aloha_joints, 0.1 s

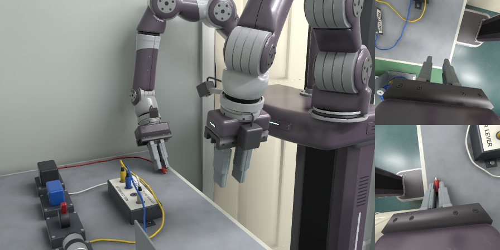R joints 14 34 35 102 64 38 13, 374 -139 18, -1 57 -82, 100 2 0, 12. L joints 21 30 -1 114 17 43 56, 415 278 154, 0 -21 -98, -100 0 0, 28. Torso joints 707. Base. Camera 750 791 418, -43 -86 -27, -89 45 -1
[0.370, 0.529, -0.021, 1.988, 0.299, 0.745, 0.971, 0.30, 0.243, 0.594, 0.619, 1.780, 1.125, 0.661, 0.224, 0.13, 0.707, 0.000, 0.000, 0.000]

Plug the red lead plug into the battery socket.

[0.371, 0.528, -0.020, 1.989, 0.300, 0.745, 0.969, 0.30, 0.213, 0.532, 0.594, 1.834, 1.091, 0.647, 0.277, 0.00, 0.707, 0.000, 0.000, 0.000]
